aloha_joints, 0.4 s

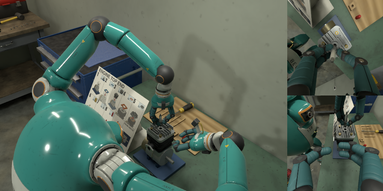R joints 16 106 -4 121 -21 62 -169, 319 -217 288, -7 83 -56, 100 7 -1, 16, tips 0 -17 129, 12 16 130, -12 16 131. L joints 150 25 -113 95 -38 62 33, 360 -82 266, 2 2 -100, 77 -64 0, 8, tips 0 12 145, 12 -13 147, -12 -12 146. Torso joints 469. Base. Camera -235 -659 1017, 52 61 -60, 76 -65 0
[2.622, 0.434, -1.975, 1.655, -0.661, 1.076, 0.580, 0.06, 0.000, 0.012, 0.145, 0.012, -0.013, 0.147, -0.012, -0.012, 0.146, 0.284, 1.850, -0.062, 2.109, -0.365, 1.078, -2.945, 0.12, 0.000, -0.017, 0.129, 0.012, 0.016, 0.130, -0.012, 0.016, 0.131, 0.469, 0.000, 0.000, 0.000]

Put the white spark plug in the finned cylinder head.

[2.692, 0.400, -2.079, 1.648, -0.516, 1.024, 1.297, 0.00, 0.000, 0.005, 0.142, 0.012, -0.007, 0.145, -0.012, -0.006, 0.144, 0.238, 1.864, -0.016, 2.108, -0.350, 1.075, -2.958, 0.12, 0.000, -0.018, 0.129, 0.012, 0.016, 0.130, -0.012, 0.016, 0.130, 0.468, 0.000, 0.000, 0.000]
